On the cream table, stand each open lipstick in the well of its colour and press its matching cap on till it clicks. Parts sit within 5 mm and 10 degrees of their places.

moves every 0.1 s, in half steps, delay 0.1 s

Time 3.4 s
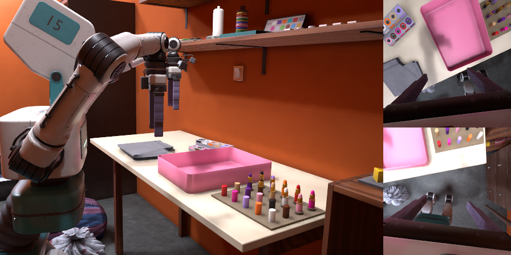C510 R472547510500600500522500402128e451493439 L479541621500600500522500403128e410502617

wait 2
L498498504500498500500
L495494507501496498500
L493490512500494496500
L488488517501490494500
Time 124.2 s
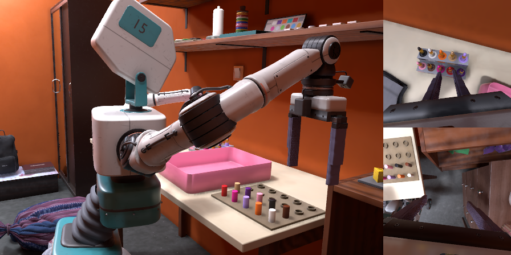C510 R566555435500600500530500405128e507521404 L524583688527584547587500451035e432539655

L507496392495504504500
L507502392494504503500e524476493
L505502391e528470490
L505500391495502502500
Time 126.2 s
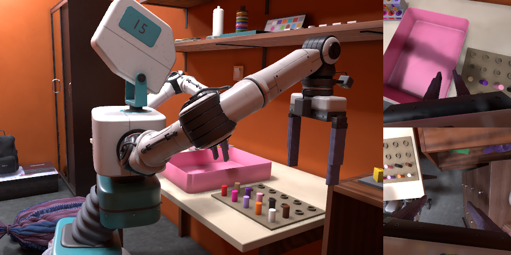C510 R566555435500600500530500405128e507521404 L530585569522592532581501442035e486513616

L505542403495504502500
L504550422495504502500
L503550449
L503538474497502501500
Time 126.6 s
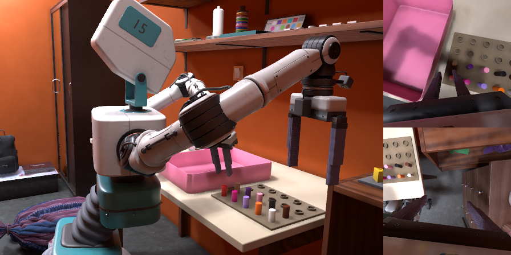C510 R566555435500600500530500405128e507521404 L531594549521593529580501440035e496515600

L501518489
hold
hold
L501516503
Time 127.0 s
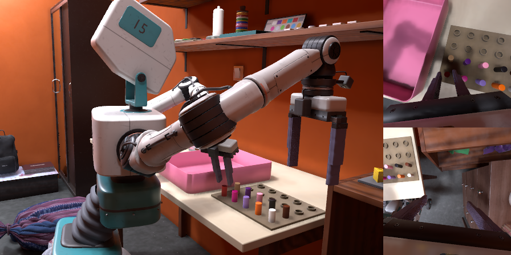C510 R566555435500600500530500405128e507521404 L531599545521594528579500439035e498518597

L503534504
L501542503
L500538500
L500522500
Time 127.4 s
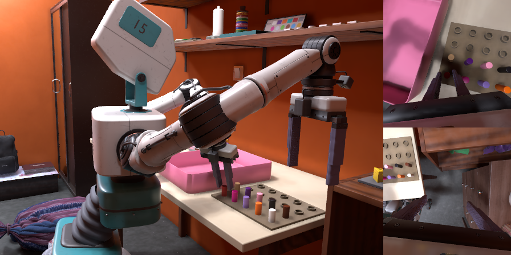C510 R566555435500600500530500405128e507521404 L531605546521594527579500439035e500521597

hold
hold
L500500500500500500465
hold
hold
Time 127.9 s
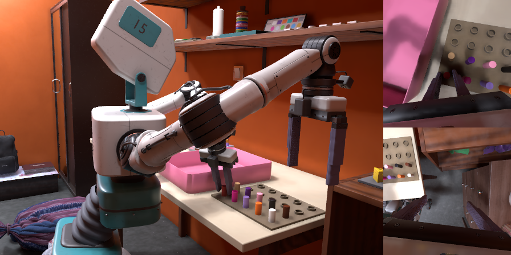C510 R566555435500600500530500405128e507521404 L531608546521594527579500439035e500522597

hold
hold
hold
L502494501
L502474501e490480501
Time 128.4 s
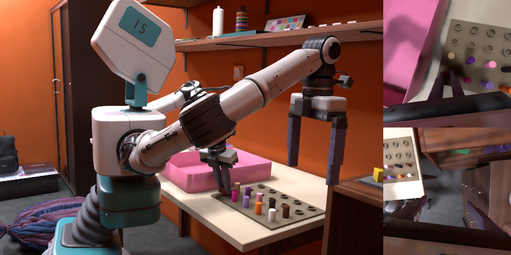C510 R566555435500600500530500405128e507521404 L531608545521594527579500439020e500522597

L500450504
L498428524
L498418549
L499424572
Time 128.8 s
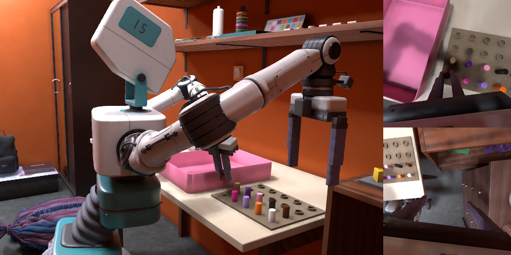C510 R566555435500600500530500405128e507521404 L531595549521594527579500439020e497517600

L499440589
L500456600
L500466605e443498578
L499474606e441504575
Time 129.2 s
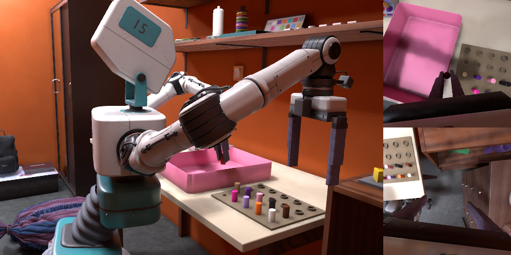C510 R566555435500600500530500405128e507521404 L531583569521594527579500439020e486514617

L500478607e441512570
L500484609e439518565
L500488609e440522560
L500490609e441526554
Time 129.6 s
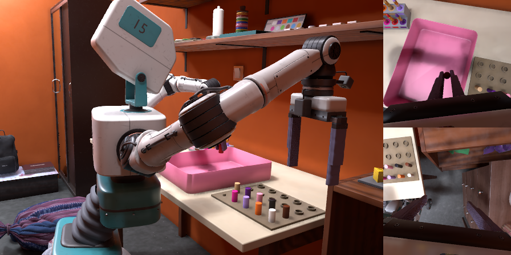C510 R566555435500600500530500405128e507521404 L531578593521594527579500439020e473516633

L500492609e442526548
L500492609e443528542
L501492610e447526535
L500494609
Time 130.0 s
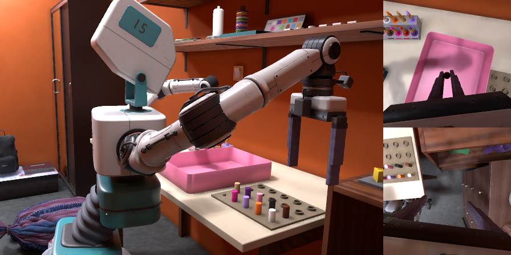C510 R566555435500600500530500405128e507521404 L531577617521594527579500439020e459522644

L500492609
L500494609
L500496609
L500498609e471514511
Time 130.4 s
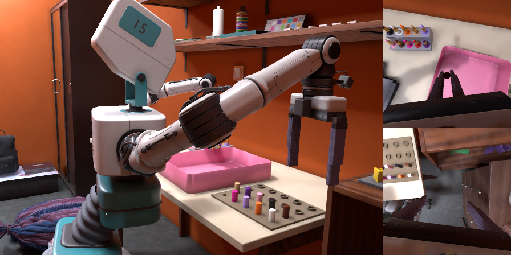C510 R566555435500600500530500405128e507521404 L531575641521594527579500439020e450528650

L501498610
L500500609
L500506609
L500512607
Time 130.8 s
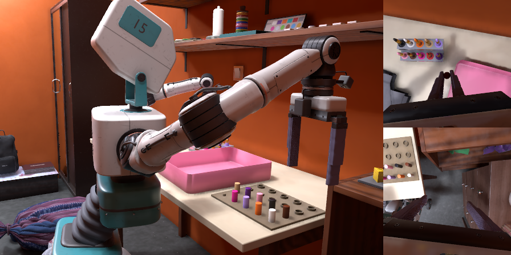C510 R566555435500600500530500405128e506521404 L531575665521594527579500439020e445532652

L500518607
L501528603e509508500
L503540595e512508500
L503544570
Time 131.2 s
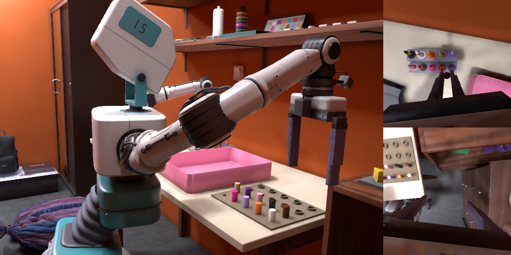C510 R566555435500600500530500405128e507521404 L531581689521594527579500439020e446535652

L502546542
L501528519
hold
L501500498
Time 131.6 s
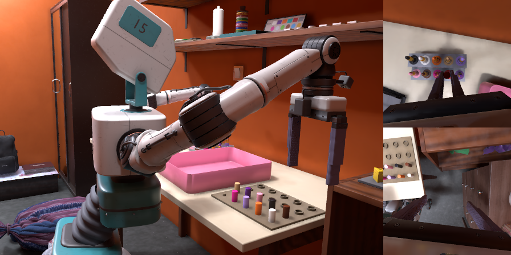C510 R566555435500600500530500405128e506521404 L531588697521594527579500439020e447537653

hold
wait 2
L501506498
L500516496
L499526497
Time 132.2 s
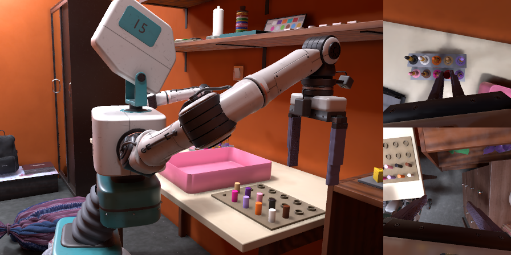C510 R566555435500600500530500405128e507521404 L531589697521594527579500439020e447538653

L500532500
L500534500
L500534500
L500526500
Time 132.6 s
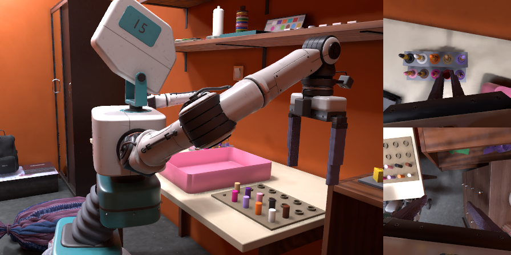C510 R566555435500600500530500405128e507521404 L531595696521594527579500439020e446540653

L500518500
L498518499
R502500501 L500524500
L497528501
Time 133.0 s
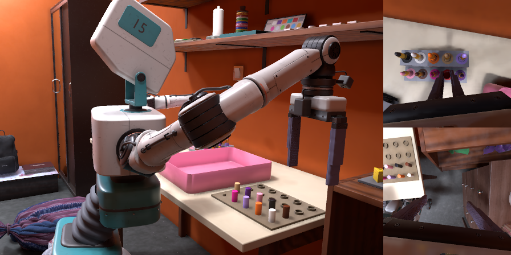C510 R566555434500600500530500405128e507521404 L531598696522593528579500439020e445541654

L497532501
L497536501
L497538501
hold
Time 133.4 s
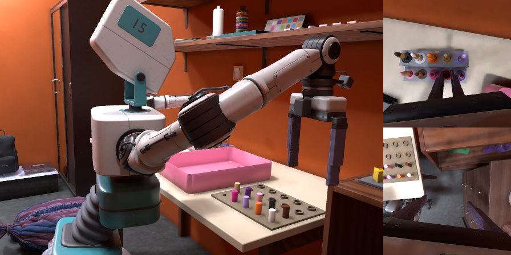C510 R566555434500600500530500405128e507521404 L531598696523593529579500439020e445542654

hold
L499502502
L498500499495500504516
hold
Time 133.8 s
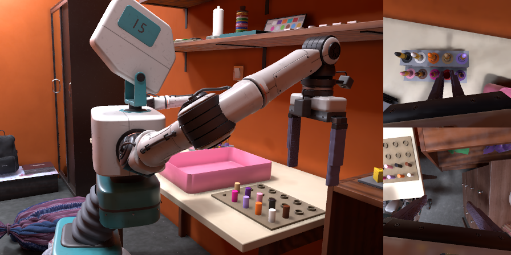C510 R566555434500600500530500405128e507521404 L531598696522593528579500439020e445542654

L499498497
hold
hold
hold
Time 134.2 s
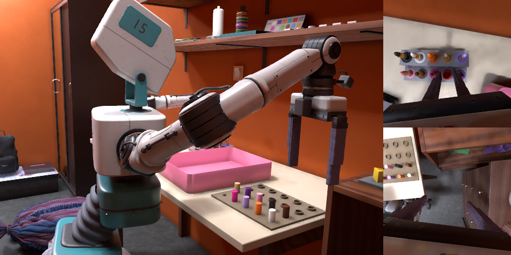C510 R567555435500600500530500405128e507521404 L531598696521594527579500439036e446541654

L500496500
L500476500500502500500
L500454491
L502442462500504500500
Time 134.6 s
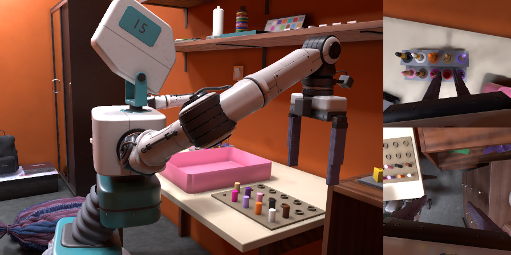C510 R567555435500600500530500405128e507521404 L531596696521594527579500439036e446541654

L503442431500506500500
L505454412500506500500
L505472400500506500500e489484499
L505484395500506500500e496486498
